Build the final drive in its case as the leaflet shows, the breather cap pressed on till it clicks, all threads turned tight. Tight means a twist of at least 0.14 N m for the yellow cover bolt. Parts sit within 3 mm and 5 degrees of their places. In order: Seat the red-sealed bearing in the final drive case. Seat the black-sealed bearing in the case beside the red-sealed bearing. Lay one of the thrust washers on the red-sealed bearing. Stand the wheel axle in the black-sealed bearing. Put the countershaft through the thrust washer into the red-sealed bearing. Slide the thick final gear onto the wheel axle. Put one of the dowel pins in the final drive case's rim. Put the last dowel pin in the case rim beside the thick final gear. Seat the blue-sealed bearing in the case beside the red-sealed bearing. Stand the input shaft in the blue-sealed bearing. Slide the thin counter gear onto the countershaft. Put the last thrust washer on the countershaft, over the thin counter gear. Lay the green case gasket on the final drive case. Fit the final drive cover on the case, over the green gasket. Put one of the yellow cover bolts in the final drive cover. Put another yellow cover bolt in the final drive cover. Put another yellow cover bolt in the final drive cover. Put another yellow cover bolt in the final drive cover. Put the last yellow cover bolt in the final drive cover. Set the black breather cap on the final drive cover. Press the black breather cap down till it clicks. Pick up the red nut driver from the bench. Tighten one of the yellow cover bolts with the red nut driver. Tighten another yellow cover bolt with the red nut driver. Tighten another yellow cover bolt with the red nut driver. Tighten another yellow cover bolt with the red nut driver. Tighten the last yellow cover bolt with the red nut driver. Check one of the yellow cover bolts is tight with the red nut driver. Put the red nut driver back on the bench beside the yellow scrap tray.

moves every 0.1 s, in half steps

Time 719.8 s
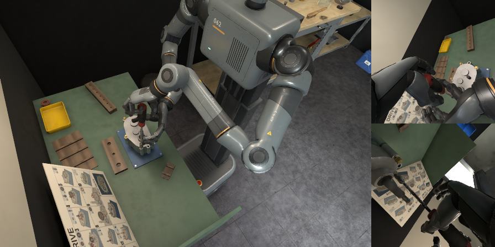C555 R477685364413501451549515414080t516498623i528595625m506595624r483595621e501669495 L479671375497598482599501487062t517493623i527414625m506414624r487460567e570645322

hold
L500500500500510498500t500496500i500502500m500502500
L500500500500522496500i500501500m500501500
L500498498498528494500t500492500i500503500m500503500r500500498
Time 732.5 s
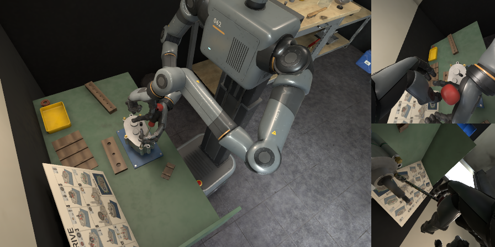C555 R477685364413500451549515414080t517498623i528595625m506595624r483595621e501669495 L479671377497598482591495458046t516484624i526422625m506422625r487459567e571640319

hold
hold
hold
hold
hold
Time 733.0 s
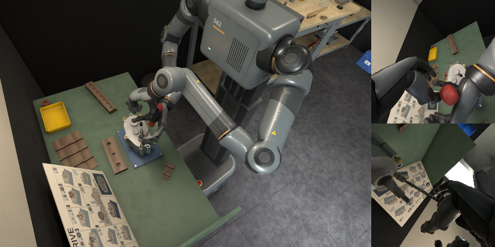C555 R477685364413500451549515414080t517498623i528595625m506595624r483595621e501669495 L480671377497598482591495458046t516484624i526422625m506422625r487459567e571641319

hold
hold
hold
hold
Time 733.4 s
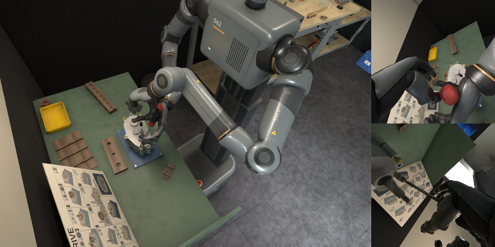C555 R477685364413500451549515414080t517498623i528595625m506595624r483595621e501669495 L480671377497598482591495458046t516484624i526422625m506422625r487459567e571641319

hold
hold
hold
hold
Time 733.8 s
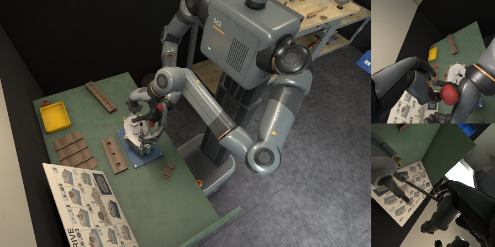C555 R477685364413500451549515414080t517498623i528595625m506595624r483595621e501669495 L480671377497598482591495458046t516484624i526422625m506422625r487459567e571641319

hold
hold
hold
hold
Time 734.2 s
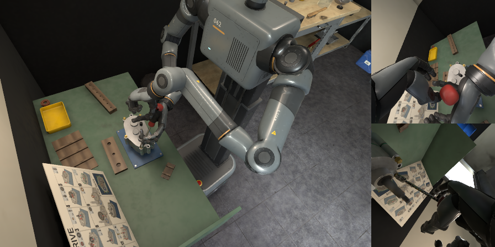C555 R477685364413500451549515414080t517498623i528595625m506595624r483595621e501669495 L480671377497598482591495458046t516484624i526422625m506422625r487459567e571641319

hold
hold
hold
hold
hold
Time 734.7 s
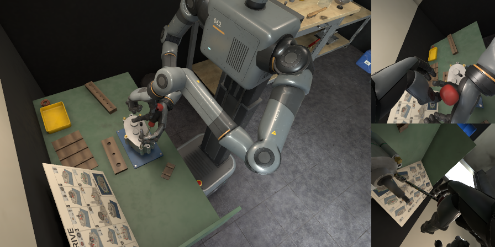C555 R477685364413500451549515414080t517498623i528595625m506595624r483595621e501669495 L480671377497598482591495458046t516484624i526422625m506422625r487459567e571641319

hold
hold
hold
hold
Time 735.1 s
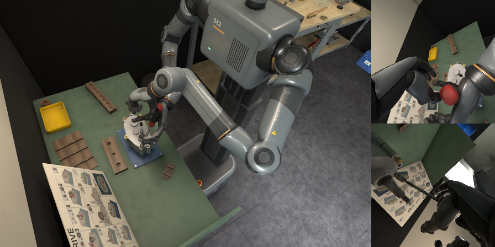C555 R477685364413500451549515414080t517498623i528595625m506595624r483595621e501669495 L480671377497598482591495458046t516484624i526422625m506422625r487459567e571641319

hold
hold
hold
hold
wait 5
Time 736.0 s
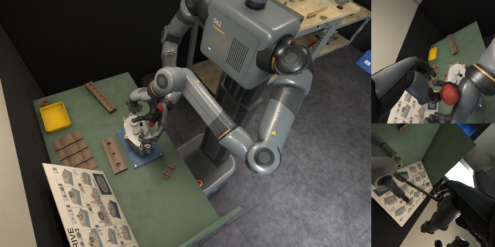C555 R477685364413500451549515414080t517498623i528595625m506595624r483595621e501669495 L480671377497598482591495458046t516484624i526422625m506422625r487459567e571641319

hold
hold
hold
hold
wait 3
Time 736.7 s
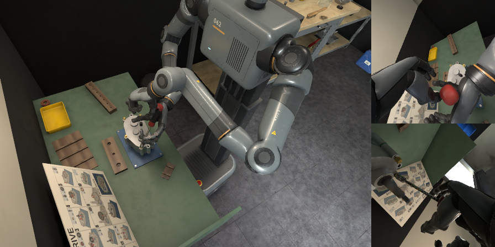C555 R477685364413500451549515414080t517498623i528595625m506595624r483595621e501669495 L480671377497598482591495458046t516484624i526422625m506422625r487459567e571641319

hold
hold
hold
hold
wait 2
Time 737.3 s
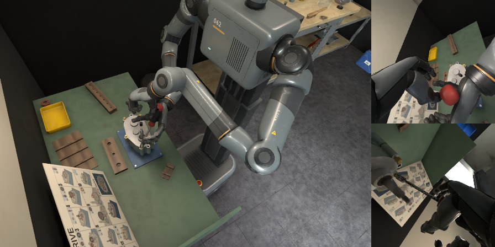C555 R477685364413500451549515414080t517498623i528595625m506595624r483595621e501669495 L480671377497598482591495458046t516484624i526422625m506422625r487459567e571641319

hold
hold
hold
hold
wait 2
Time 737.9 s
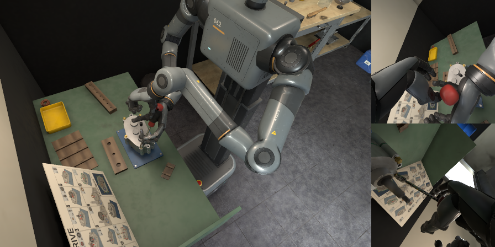C555 R477685364413500451549515414080t517498623i528595625m506595624r483595621e501669495 L480671377497598482591495458046t516484624i526422625m506422625r487459567e571641319

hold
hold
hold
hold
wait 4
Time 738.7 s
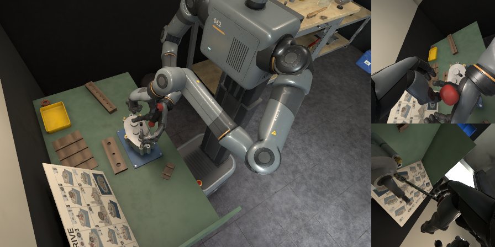C555 R477685364413500451549515414080t517498623i528595625m506595624r483595621e501669495 L480671377497598482591495458046t516484624i526422625m506422625r487459567e571641319

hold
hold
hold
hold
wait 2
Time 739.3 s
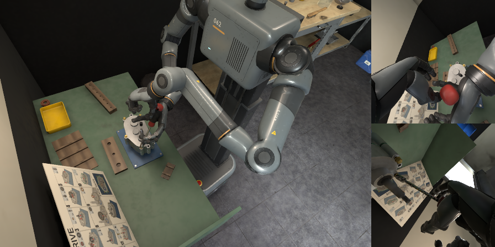C555 R477685364413500451549515414080t517498623i528595625m506595624r483595621e501669495 L480671377497598482591495458046t516484624i526422625m506422625r487459567e571641319

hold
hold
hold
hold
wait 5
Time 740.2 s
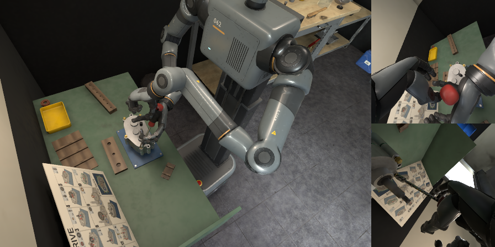C555 R477685364413500451549515414080t517498623i528595625m506595624r483595621e501669495 L480671377497598482591495458046t516484624i526422625m506422625r487459567e571641319

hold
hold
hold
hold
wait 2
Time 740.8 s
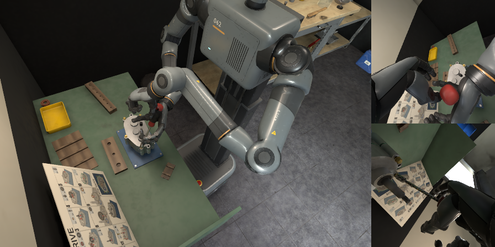C555 R477685364413500451549515414080t517498623i528595625m506595624r483595621e501669495 L480671377497598482591495458046t516484624i526422625m506422625r487459567e571641319

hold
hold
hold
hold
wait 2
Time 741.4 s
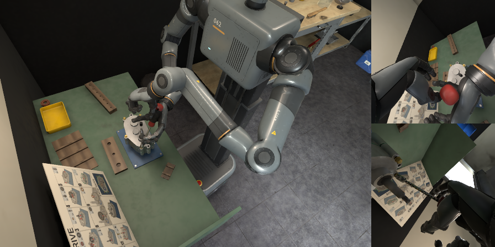C555 R477685364413500451549515414080t517498623i528595625m506595624r483595621e501669495 L480671377497598482591495458046t516484624i526422625m506422625r487459567e571641319

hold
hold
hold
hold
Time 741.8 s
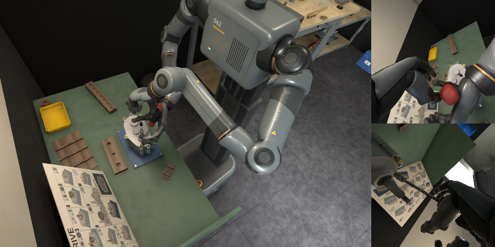C555 R477685364413500451549515414080t517498623i528595625m506595624r483595621e501669495 L480671377497598482591495458046t516484624i526422625m506422625r487459567e571641319

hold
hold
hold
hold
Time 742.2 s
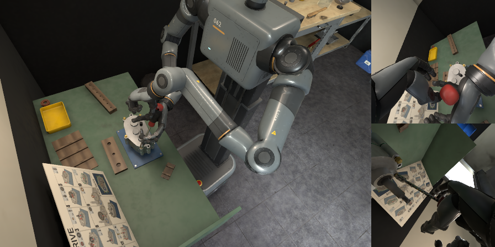C555 R477685364413500450549515414080t517498623i528595625m506595624r483595621e501669495 L480671377497598482591495458046t516484624i526422625m506422625r487459567e571641319

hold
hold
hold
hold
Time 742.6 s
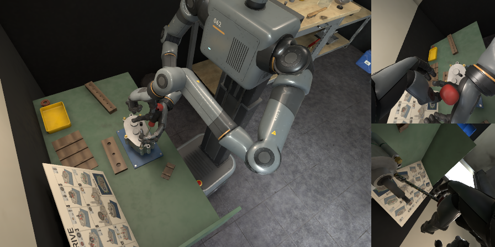C555 R477685364413501451549515414080t517498623i528595625m506595624r483595621e501669495 L480671377497598482591495458046t516484624i526422625m506422625r487459567e571641319

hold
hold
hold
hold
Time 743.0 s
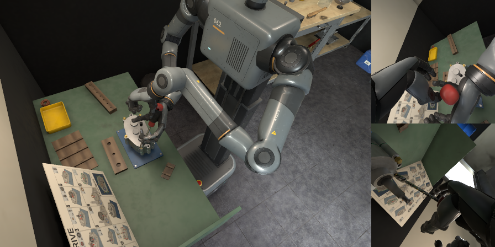C555 R477685364413500451549515414080t517498623i528595625m506595624r483595621e501669495 L480671377497598482591495458046t516484624i526422625m506422625r487459567e571641319

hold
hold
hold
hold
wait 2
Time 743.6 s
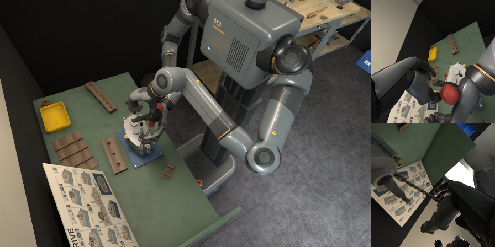C555 R477685364413500451549515414080t517498623i528595625m506595624r483595621e501669495 L480671377497598482591495458046t516484624i526422625m506422625r487459567e571641319

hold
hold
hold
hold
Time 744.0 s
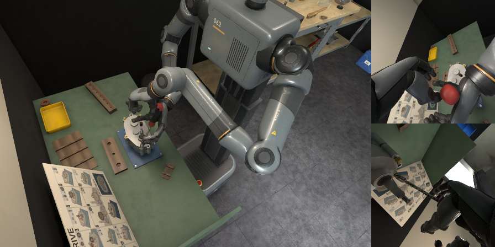C555 R477685364413501451549515414080t517498623i528595625m506595624r483595621e501669495 L480671377497598482591495458046t516484624i526422625m506422625r487459567e571641319

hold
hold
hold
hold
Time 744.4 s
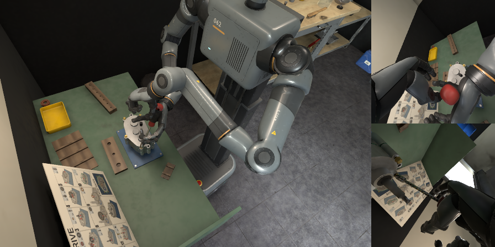C555 R477685364413501451549515414080t517498623i528595625m506595624r483595621e501669495 L480671377497598482591495458046t516484624i526422625m506422625r487459567e571641319

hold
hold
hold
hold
